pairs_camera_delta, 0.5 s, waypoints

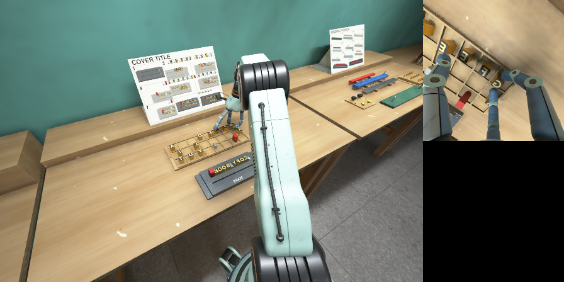R 91 -82 864, -17 78 61, 82 -23 52, 75, tips 0 -87 145, 22 12 147, -21 12 147. Base. Camera 577, 0 -72 -69

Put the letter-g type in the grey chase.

position x=-2 y=+4 z=+2 rotation rx=+0.1 ry=+0.0 rz=+0.0 grip=-4 thumb thumb_x=+0 thumb_y=+0 thumb_z=+0 index index_x=-4 index_y=-2 index_z=+1 middle middle_x=+4 middle_y=-2 middle_z=+1
